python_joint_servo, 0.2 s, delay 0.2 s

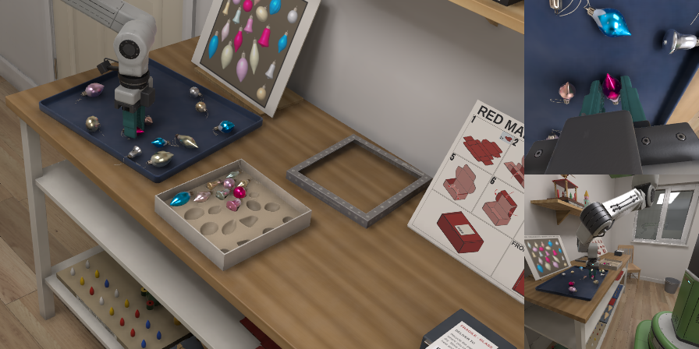R joints -71 67 126 106 -55 -65 13, 625 63 25, 0 0 -100, -89 -45 0, 25. Torso joints 549. Base. Camera -292 -1285 1087, 57 57 -59, 75 -66 9
arm.servo_j([-1.246, 1.174, 2.205, 1.852, -0.958, -1.141, 0.231])
arm.gripper.move(0.025)
torso.move(0.549)
base.move(0.000, 0.000, 0.000)

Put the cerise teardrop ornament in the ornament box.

arm.servo_j([-1.213, 1.262, 2.152, 1.987, -1.019, -1.208, 0.213])
arm.gripper.move(0.023)
